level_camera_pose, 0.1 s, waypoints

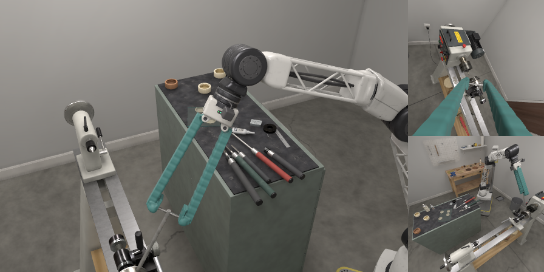R -91 795 740, -45 81 -37, -89 -42 16, 59. Camera 1262, 0 60 80, 100 1 0
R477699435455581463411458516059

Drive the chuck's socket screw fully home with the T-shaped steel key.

R477698435455583468411459519050
